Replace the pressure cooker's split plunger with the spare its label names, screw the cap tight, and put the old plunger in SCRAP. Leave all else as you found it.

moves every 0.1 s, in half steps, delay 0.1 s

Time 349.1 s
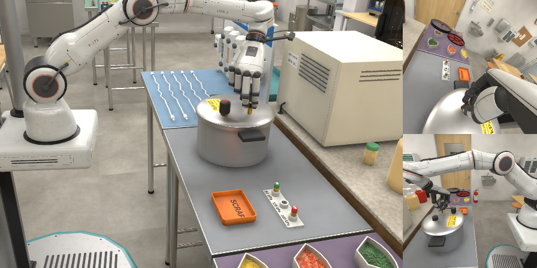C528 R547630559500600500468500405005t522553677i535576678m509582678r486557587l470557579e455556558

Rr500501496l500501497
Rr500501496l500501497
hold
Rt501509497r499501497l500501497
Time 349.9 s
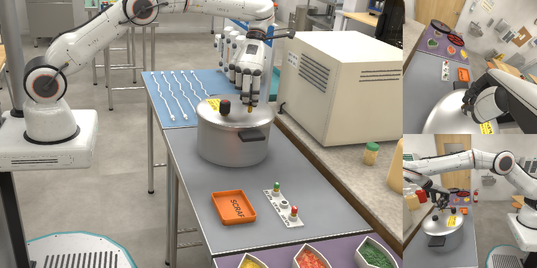C528 R547627559500600500468500405005t522553677i535576678m509582678r486559580l469559573e455555558

R497430495500502500500r500502499
R496442482500506500500t501510497i498494498m499494497
R493462469500512500500t501512496m499493497
R488482445500520502500
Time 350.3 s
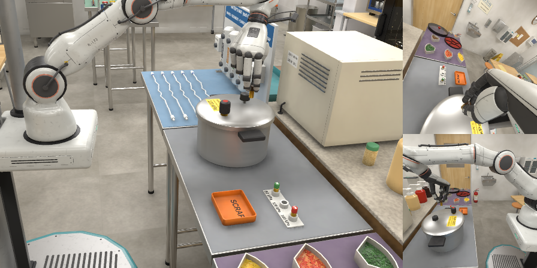C528 R546613556501600500463501407004t522553676i534576678m508582678r486561580l469559572e455555556

R482492426500528502500i498494498
R479496410500534500500
R478500405500538500500
R478512407500536502500
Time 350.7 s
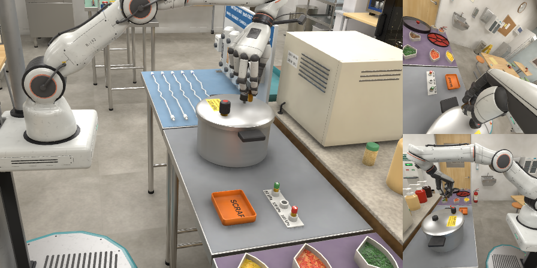C528 R543612538501600501442501419004t522553676i534576678m508582678r486561580l469559572e456553548

R479524410498534502500
R479540412498534502500
R479554412500536502500
R479568412500534500500
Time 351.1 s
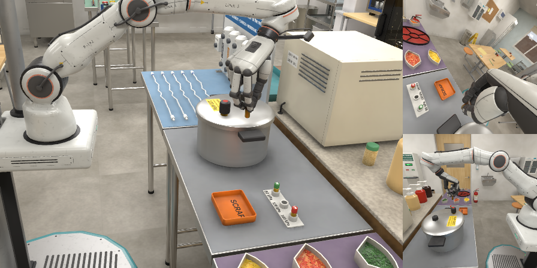C528 R539619521500600500425501434004t522553676i534576678m508582678r486561580l469559572e457553540

R480576416498532500500
R481580422500532500500
R482584426500530500500
R483590428500528500500
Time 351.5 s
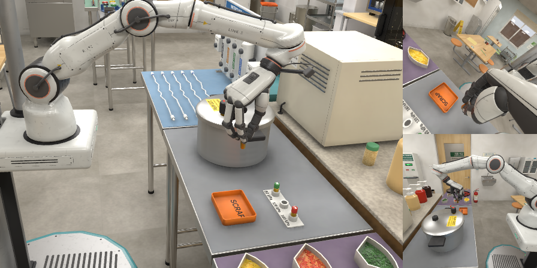C528 R536636503500600500411500455004t522553676i534576678m508581678r486561580l469559572e460557530

R485590432500526500500
R486586433500526498500
R487578439500524498500
R488560453500518498500
